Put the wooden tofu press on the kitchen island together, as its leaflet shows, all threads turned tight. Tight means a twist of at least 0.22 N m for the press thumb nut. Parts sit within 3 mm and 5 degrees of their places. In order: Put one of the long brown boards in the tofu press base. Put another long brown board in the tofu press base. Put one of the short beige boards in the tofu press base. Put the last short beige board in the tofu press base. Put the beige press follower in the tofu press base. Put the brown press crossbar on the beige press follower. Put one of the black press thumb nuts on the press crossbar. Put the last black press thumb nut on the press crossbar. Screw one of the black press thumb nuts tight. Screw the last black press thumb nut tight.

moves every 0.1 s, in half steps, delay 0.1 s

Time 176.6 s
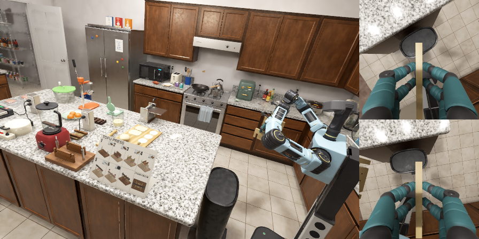C525 R698640578477597512549500587005t518489630i519511630m481511630r481489630e770617610 L666649540483597519576500565006t519511630i519489630m481490630r481511630e641621467

B488543479
B487547477
B487550476
B487552475
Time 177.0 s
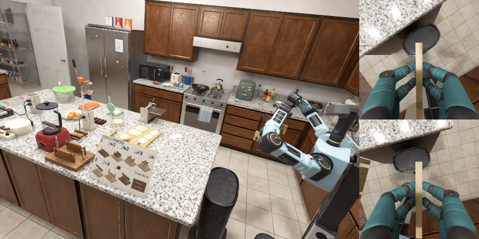C525 R696640564478597514555500584005t518489630i519511630m481511630r481489630e769617591 L662649527484597520580500560006t519511630i519489630m481490630r481511630e632621456

B486554474
B485557472
B484559471
B484561470
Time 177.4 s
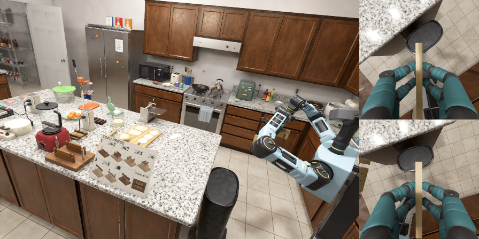C525 R691640546479597516561500579005t518489630i519511630m481511630r481489630e767617568 L654649512486597522585500553006t519511630i519489630m481490630r481511630e619621444

B484563469
B484565468
B483567467
B482568466
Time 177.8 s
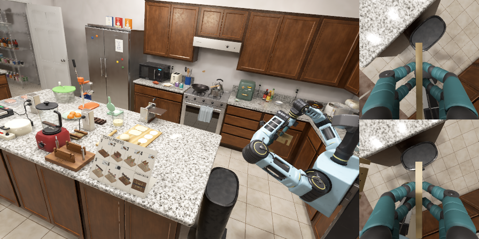C525 R684640526481597518569500573005t518489630i519511630m481511630r481489630e762617541 L644649496488597523589500545006t519511630i519489630m481490630r481511630e604621432

B482569466
B482570466
B482571466
B482572465
